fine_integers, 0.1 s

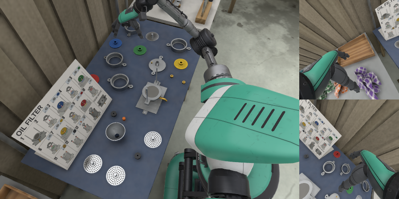R 487 -463 1133, -1 1 -100, 100 -2 -1, 96, tips 15 -12 123, 24 105 124, 6 106 125, -10 40 66, -21 39 59. L 487 381 1131, 0 0 -100, -100 1 0, 96, tips 15 12 123, 24 -105 124, 6 -106 125, -10 -40 67, -22 -39 60. Base. Camera 289 269 1810, 7 -52 -85, -99 -13 -1
48661,-46311,113273,-22357,-21884,-78,9600,1505,-1227,12299,2370,10539,12434,607,10630,12534,-1015,3981,6621,-2146,3863,5943,48692,38104,113061,-22153,22265,59,9600,1511,1228,12299,2401,-10549,12430,594,-10620,12529,-995,-4024,6650,-2173,-3910,6009,0,0,0

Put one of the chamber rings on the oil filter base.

48607,-46509,113214,-22349,-21876,-107,9600,1492,-1200,12307,2376,10543,12433,543,10631,12533,-1020,3998,6584,-2099,3868,5982,48641,37898,113157,-22142,22251,69,9600,1510,1200,12309,2365,-10558,12427,549,-10622,12529,-996,-4029,6633,-2123,-3886,6069,-297,-1509,73
